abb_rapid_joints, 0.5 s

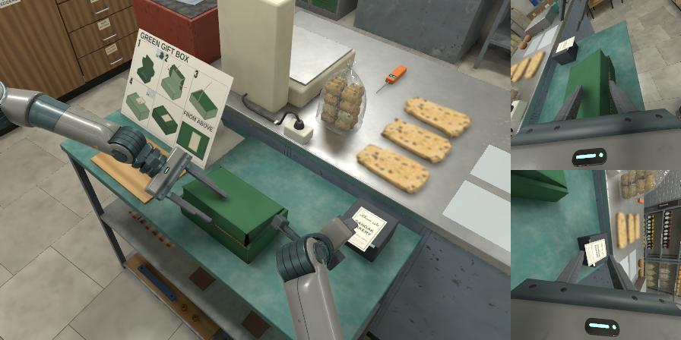R joints 92 56 -78 106 -123 68 -20, 774 -326 155, 78 6 -63, 61 -30 73, 58. L joints 109 35 -109 106 -78 24 -23, 664 -26 113, 31 -74 -60, -94 -13 -33, 64. Torso joints 530. Base. Camera 254 -506 933, 52 43 -74, 65 -76 0
T_ROB_R: MoveAbsJ [92.1,55.5,-78.0,106.0,-123.1,67.7,-19.5], vmax, fine, tool0;
T_ROB_R: g_MoveTo 57.9;
T_ROB_L: MoveAbsJ [108.6,34.8,-109.4,106.2,-78.4,24.4,-23.1], vmax, fine, tool0;
T_ROB_L: g_MoveTo 63.6;
Set_torso [530.3];
Set_base [0.0,0.0,0.0];

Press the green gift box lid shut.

T_ROB_R: MoveAbsJ [92.0,53.3,-82.7,100.7,-126.2,65.3,-35.5], vmax, fine, tool0;
T_ROB_L: MoveAbsJ [101.2,31.9,-100.5,93.0,-52.6,43.5,-35.0], vmax, fine, tool0;
T_ROB_L: g_MoveTo 66.6;
Set_base [-0.2,0.1,0.0];
